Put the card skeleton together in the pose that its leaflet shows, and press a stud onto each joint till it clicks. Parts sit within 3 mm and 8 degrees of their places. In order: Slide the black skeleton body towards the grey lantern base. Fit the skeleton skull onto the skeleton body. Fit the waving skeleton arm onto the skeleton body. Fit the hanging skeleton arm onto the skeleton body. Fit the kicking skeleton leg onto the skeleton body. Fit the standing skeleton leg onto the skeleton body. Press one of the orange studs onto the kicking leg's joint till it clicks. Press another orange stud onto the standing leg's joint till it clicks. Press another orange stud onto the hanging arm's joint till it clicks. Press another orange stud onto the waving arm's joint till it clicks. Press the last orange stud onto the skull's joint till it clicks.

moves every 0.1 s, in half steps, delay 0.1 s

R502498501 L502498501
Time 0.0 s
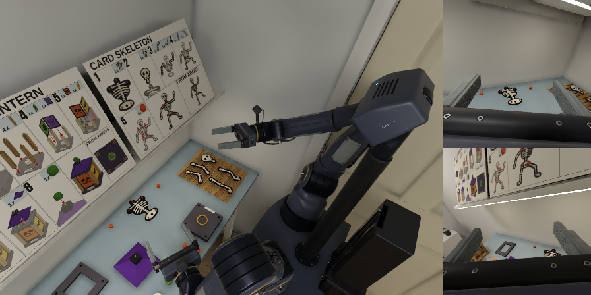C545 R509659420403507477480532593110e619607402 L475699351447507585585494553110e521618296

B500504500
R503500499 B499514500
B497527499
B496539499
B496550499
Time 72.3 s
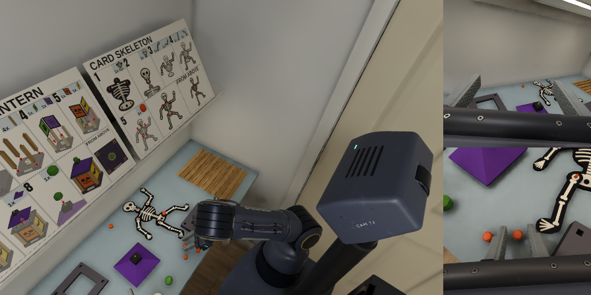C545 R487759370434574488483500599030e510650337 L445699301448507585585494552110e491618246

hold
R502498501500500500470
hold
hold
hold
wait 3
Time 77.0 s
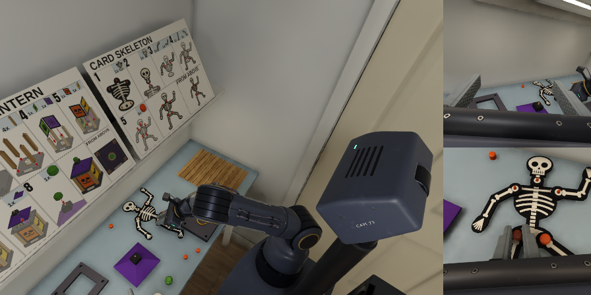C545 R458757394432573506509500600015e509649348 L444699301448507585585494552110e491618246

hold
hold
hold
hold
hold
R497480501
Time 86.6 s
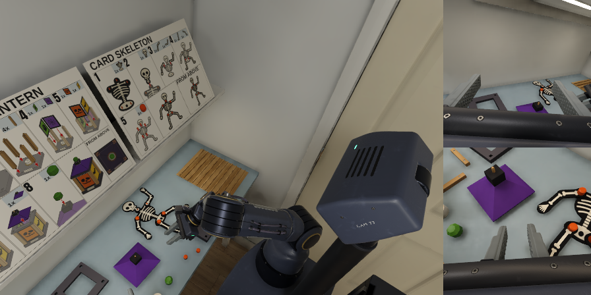C545 R475747367436571471458499591030e515643336 L444699301448507585585494552110e491618246

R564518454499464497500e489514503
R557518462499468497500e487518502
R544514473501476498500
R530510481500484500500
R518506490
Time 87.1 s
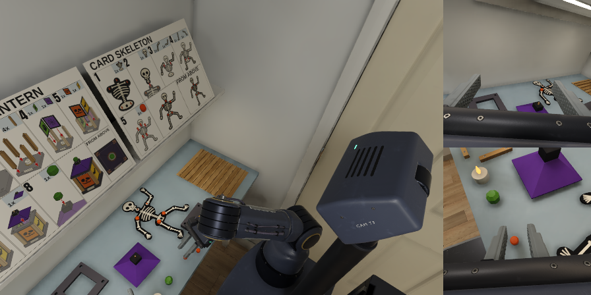C545 R488751358446572457437500578030e512647336 L444699301448507585585494552110e491618246

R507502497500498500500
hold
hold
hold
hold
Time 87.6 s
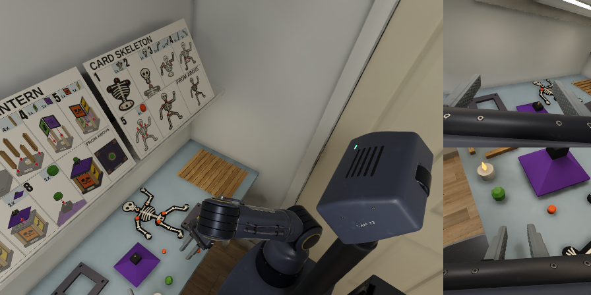C545 R489751358447573456436500577030e512647336 L444699301448507585585494552110e491618246

R485498505500506500500
R468498511500512500500
R448498513499518502500e502502492
R437498516499524502500e503504490
R437498516499524502500e503502490
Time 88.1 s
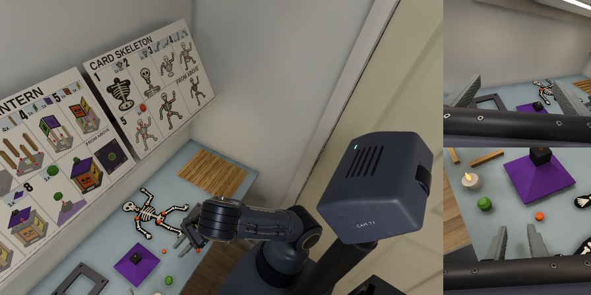C545 R478751360442572463446500584030e513647335 L444699301448507585585494552110e491618246

R444498516499520502500e502502492
R458498512499516502500e500504493
R470498508499512502500
R485498505
hold
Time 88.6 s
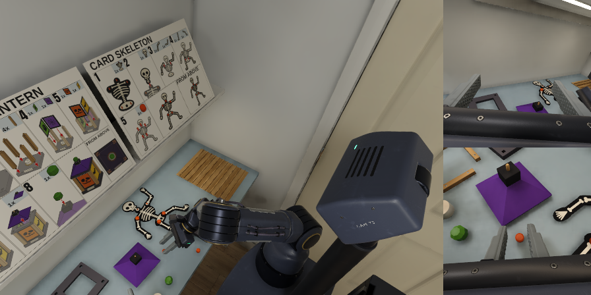C545 R467751363437571470458501591030e513647334 L444699301448507585585494552110e491618246

hold
hold
R503514499
R503530499
R503534499
R502528501502502501500
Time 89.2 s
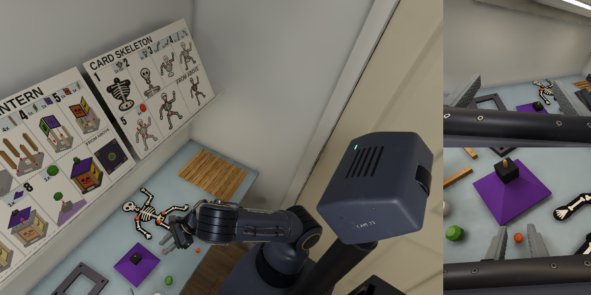C545 R467755363437571470458500591030e510651335 L444699301448507585585494552110e491618246

R504516500
hold
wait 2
R502500501500500500470
hold
hold
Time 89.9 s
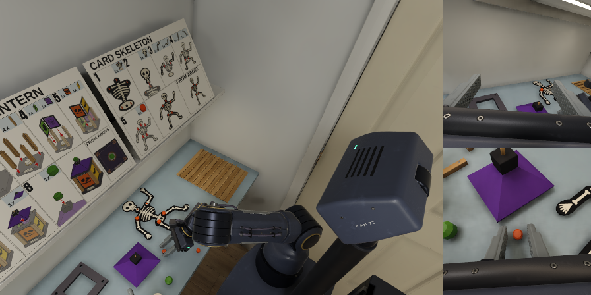C545 R467759363436571471458500591030e509653335 L444699301448507585585494552110e491618246

hold
hold
hold
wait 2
R500478504e509488493
R496458511500504500500
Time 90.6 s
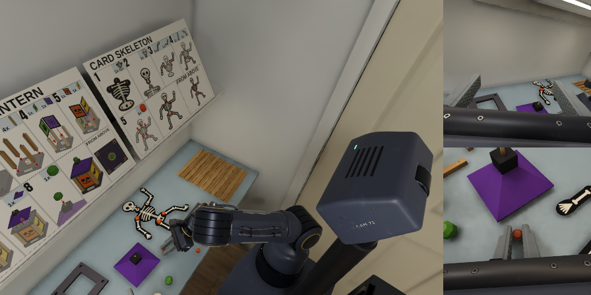C545 R467757363436571471459500591015e510652334 L444699301448507585585494552110e491618246

R485446533500514500500
R475444557500526500500
R466454573500532500500e513472517
R464470581500534500500e501490517
R462482584499536502500e494500522
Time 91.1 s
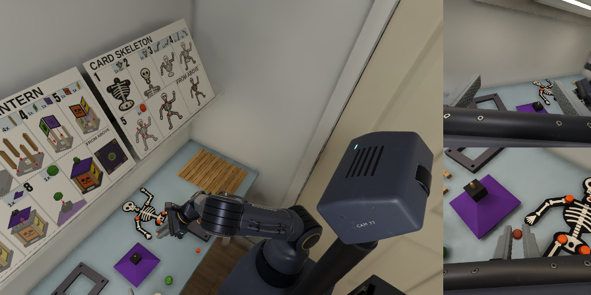C545 R460745378432572486480500598015e514644338 L445699301448507585585494552110e491618246

R465492579501534503500e489508522
R470500570502530501500e487512518
R476506560500526500500e486516515
R482508545500520500500
R488508532502514501500
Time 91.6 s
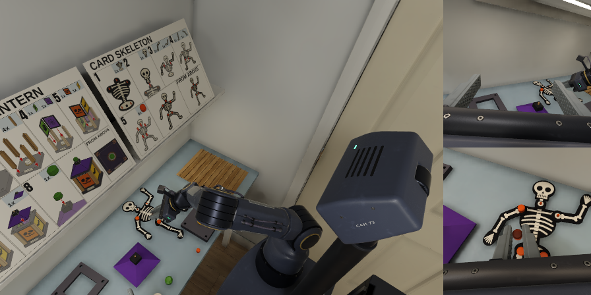C545 R451746396430571504506500600015e511647343 L444699301448507585585494552110e491618246

R495504516502508501500
hold
hold
R494502518
R484506535
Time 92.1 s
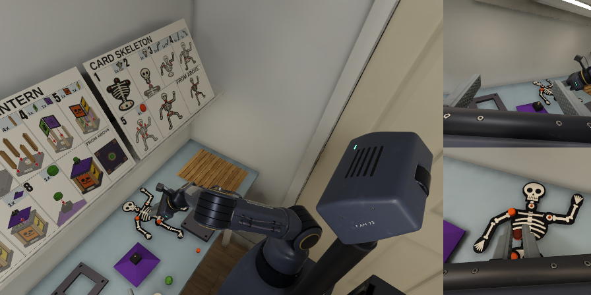C545 R450747399430571507509500600015e510648345 L445699301448507585585494552110e491618246

R477510551
R474512556e481526547
R473514558e481532547
R477518551e483532544
R485522537e485530533
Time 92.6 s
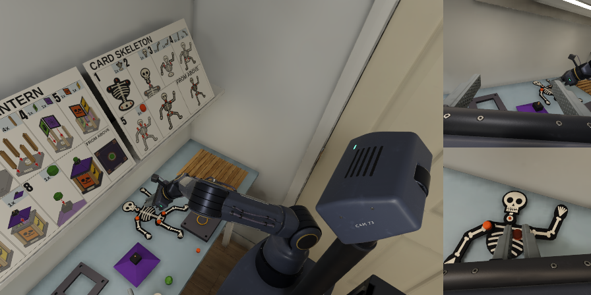C545 R442751413430571507509500600015e505655357 L444699301448507585585494552110e491618246

R493524519e488526516
R500520504
R502516501
R503514499
R502514501
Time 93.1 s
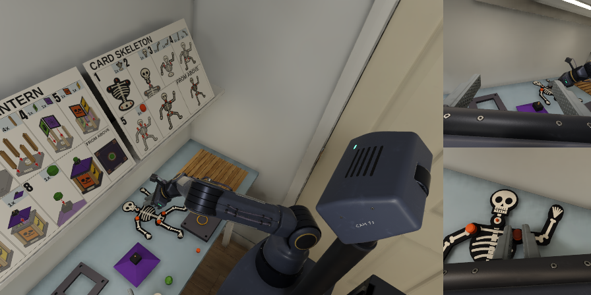C545 R441756415430571507509500600015e503660360 L445699301448507585585494552110e491618246

R503514499
R503518499
hold
hold
R503510499
R503506499
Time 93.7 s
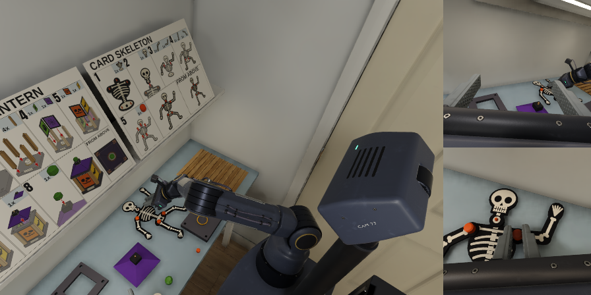C545 R441757416429570507509499600015e503660360 L445699301448507585585494552110e491618246

R503504499
hold
hold
R502498501500500500500
hold
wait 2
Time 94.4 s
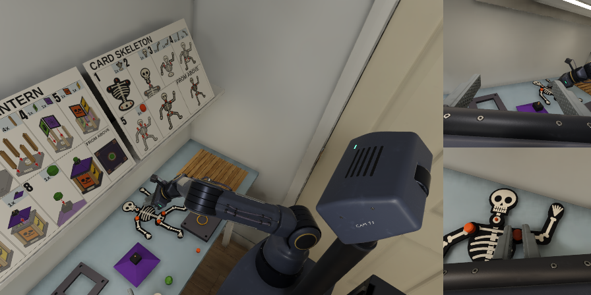C545 R441757416430571507509500600015e503660360 L444699301448507585585494552110e491618246

R503498499500500500516
hold
hold
hold
hold
hold
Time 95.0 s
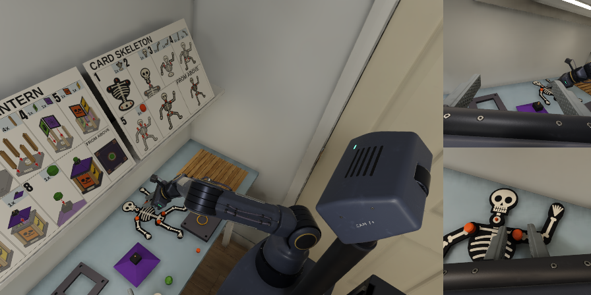C545 R441756415430571507509499600031e503660360 L444699301448507585585494552110e491618246

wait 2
R510482494498498499500
R521466484498494499500
R545458464500484500500e520456482
R567460442501474498500e524452475
R581468430501468498500e525454478
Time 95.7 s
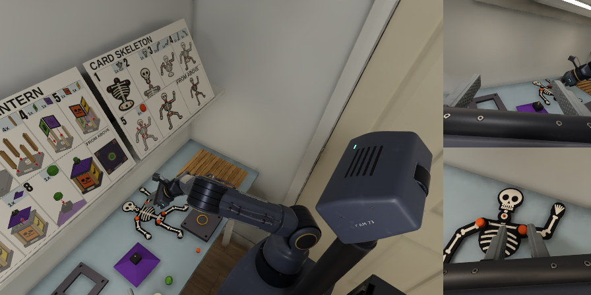C545 R448750410430571501501500600031e507651356 L444699301448507585585494552110e491618246

R587480424498466499500e523462481
R588490422498466499500e518470485
R591494421498464499500e517474487
R591498421501464498500e514482488
R593504422501464498500e509488489
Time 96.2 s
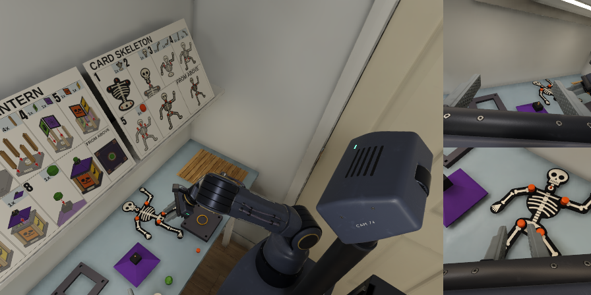C545 R471746390434572480470500596031e512642352 L444699301448507585585494552110e491618246

R594508421498464499500e503494490
R592512424498466499500e500502493
R583516431501468498500e495510492
R572520438501472498500e490516494
R554518455498480499500e488518500
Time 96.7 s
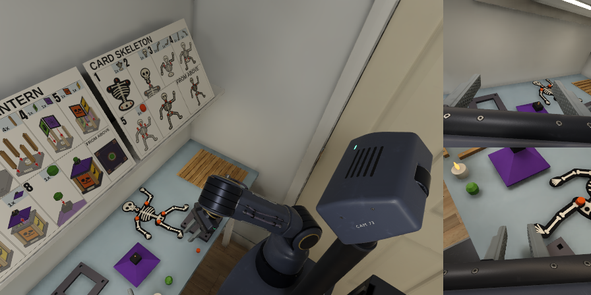C545 R494749370443573462443499582031e512643349 L445699301448507585585494552110e491618246

R538514471498486499500e489516503
R523508485
R510502494500496500500
hold
hold
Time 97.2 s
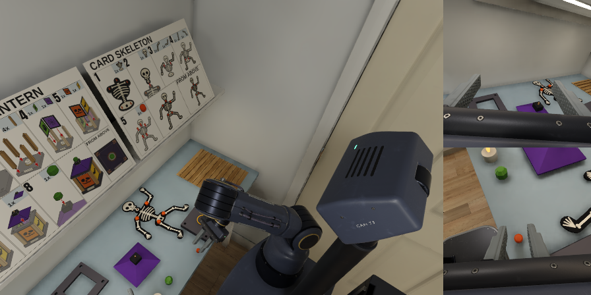C545 R500751365447573457436500577031e511645349 L444699301448507585585494552110e491618246

R502516501
R502532501
R502534501
R503526499
R503514499
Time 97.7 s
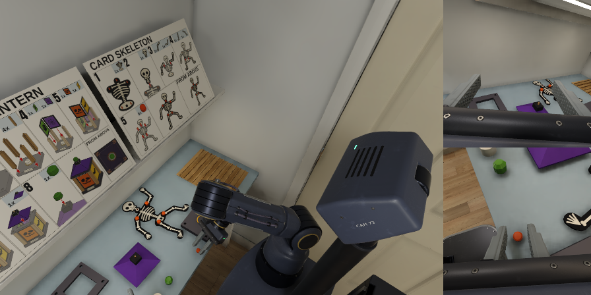C545 R500757365448573456436500577031e507651352 L444699301448507585585494552110e491618246

hold
R503500499
R503500499
R503500499500500500470
hold
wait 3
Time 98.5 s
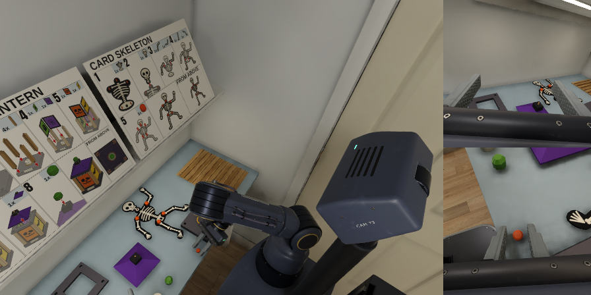C545 R500759365448573456436500577027e506652352 L444699301448507585585494552110e491618246

hold
hold
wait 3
R497482505500502500500e509484489
R488462509500506500500e522464483
R465452523500516500500e532450482
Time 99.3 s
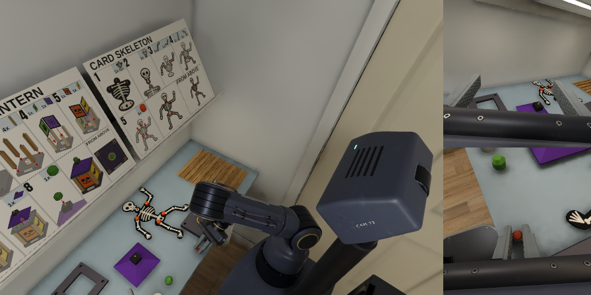C545 R500756365447573457437500578015e509648351 L444699301448507585585494552110e491618246

R445452537500526500500e534450483
R431460545500530500500e528462484
R424468550501534503500e521476484
R423478552501536503500e513488487
R425484551500536500500e505498487
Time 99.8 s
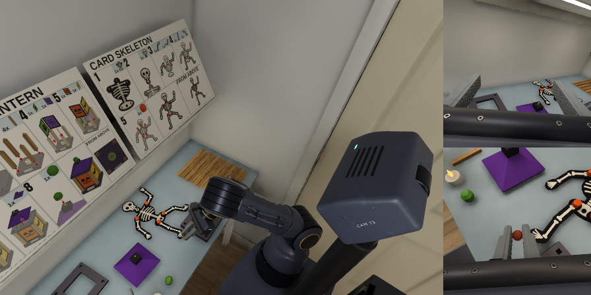C545 R482746376438573472459500591015e515640347 L444699301448507585585494552110e491618246

R424490553500536500500
R427496552502534501500
R424498553502536501500e491514495
R428500550502534501500e488518493
R437504544500530500500e484522495
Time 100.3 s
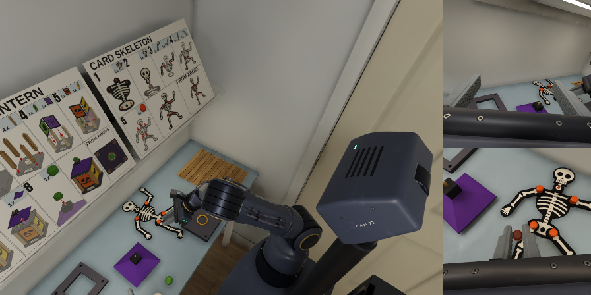C545 R462744389432573493490500599015e514642345 L444699301448507585585494552110e491618246

R447508538500526500500
R462510529502520501500
R476506521502514501500
R489502510
R498500503500502500500
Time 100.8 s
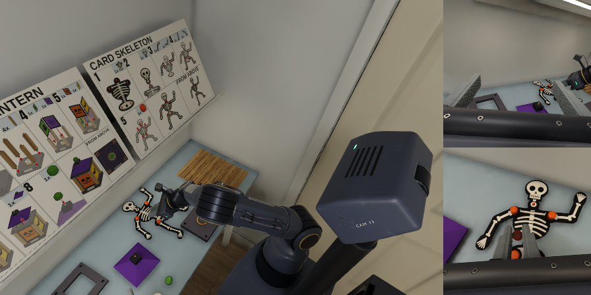C545 R450746398432573506509500600015e511645346 L444699301448507585585494552110e491618246

hold
hold
R487502511
R469506521
R455512529e482526527
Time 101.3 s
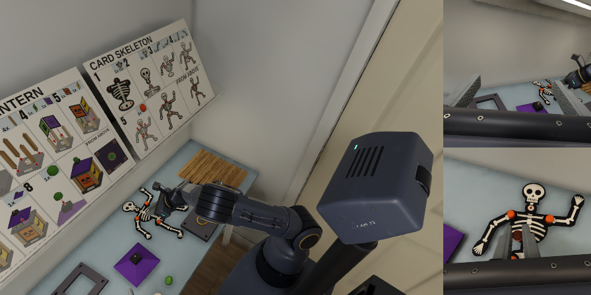C545 R446747400432573506509500600015e510647348 L445699301448507585585494552110e491618246

R447512531e480532530
R446514533e481534533
R451518531e481536533
R469522521e482534522
R487524511
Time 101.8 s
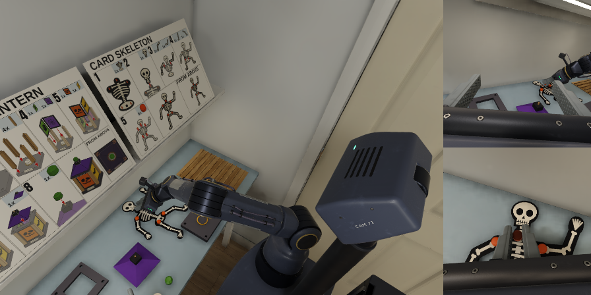C545 R433752407432573506509500600015e505656356 L444699301448507585585494552110e491618246

R496520502
R501516503
R502512501
R503514499
R503514499
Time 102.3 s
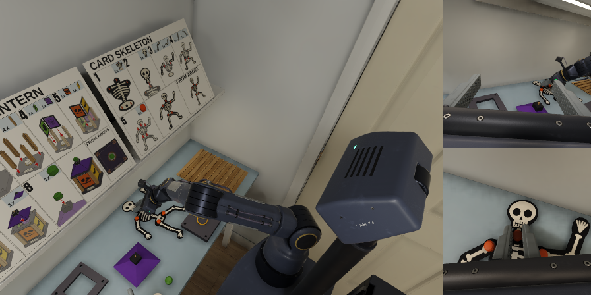C545 R432756408432573507509500600015e503659357 L445699301448507585585494552110e491618246

R503518499
hold
hold
R503510499
R504506500
hold
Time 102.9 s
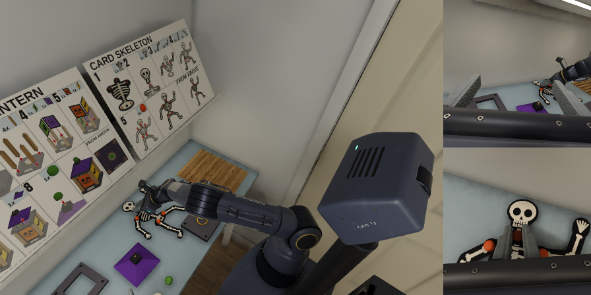C545 R432756408431572507509500600015e503659357 L445699301448507585585494552110e491618246

hold
R502498501500500500500
hold
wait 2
R503498499500500500516
hold
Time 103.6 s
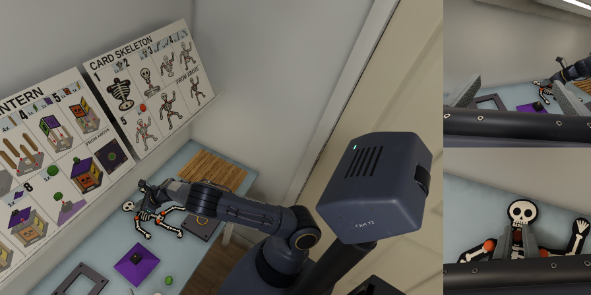C545 R432756408432573506509500600015e503659357 L444699301448507585585494552110e491618246

hold
hold
hold
hold
R510482499
R519462495
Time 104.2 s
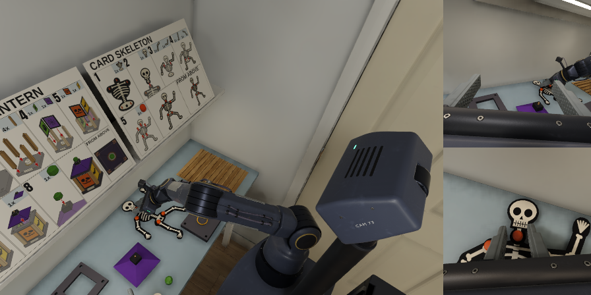C545 R432756408432573506509500600031e504658357 L444699301448507585585494552110e491618246

R541442485
R562432478e537432469
R574428474e546428465
R576430473e553426469
R575434475e556430473
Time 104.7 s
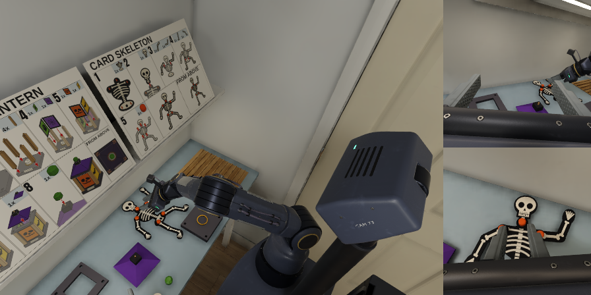C545 R446740403431572507509500600031e515640350 L445699301448507585585494552110e491618246

R569440478e555438477
R555452482e549452485
R540466487
R522482494
R508492498
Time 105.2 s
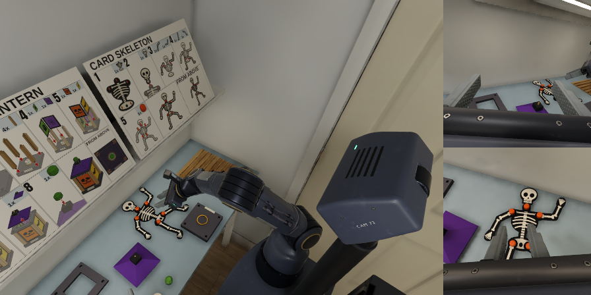C545 R460727398431573506509500600031e526628346 L445699301448507585585494552110e491618246

hold
hold
R522494499500500500540
R541490497500500500540
R560482494500500500540
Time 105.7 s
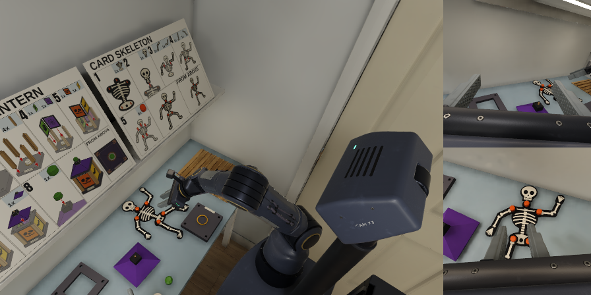C545 R464726398432573507509500600036e528626346 L444699301448507585585494552110e491618246

R574476493498500499540e547466495
R586474493498500499540e556462496
R586478493499500497500e558464500
R580488491e550470502
R567498493e535480504
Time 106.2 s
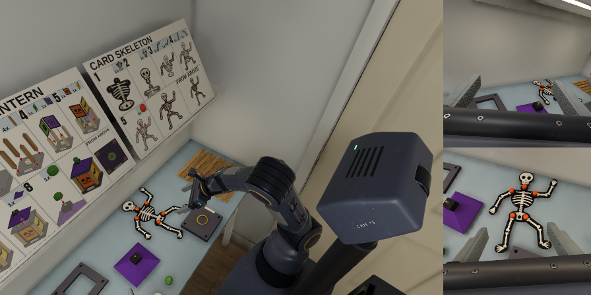C545 R485720396433574506509500600090e542617346 L445699301448507585585494552110e491618246

R551506496e517490503
R536508498
R519506500
R507502500
hold
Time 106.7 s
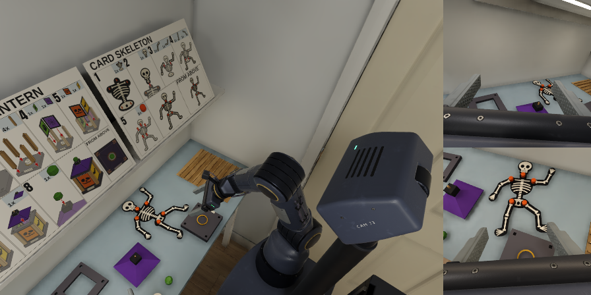C545 R493722395433574506509500600090e544616347 L445699301448507585585494552110e491618246

hold
hold
hold
hold
hold
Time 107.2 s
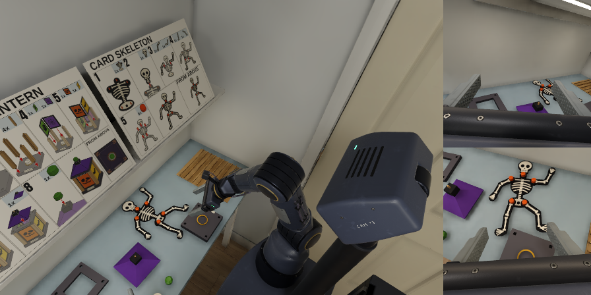C545 R493722395433574506509500600090e544616346 L445699301448507585585494552110e491618246

hold
hold
hold
hold
hold
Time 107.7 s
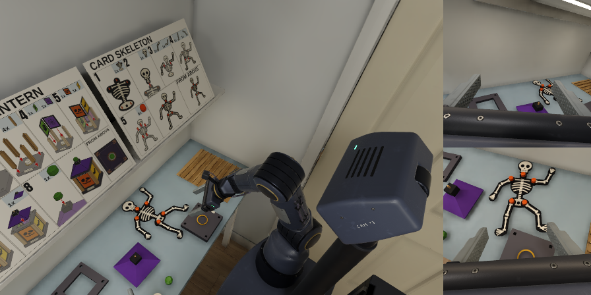C545 R493722395433574506509500600090e544616346 L445699301448507585585494552110e491618246

done
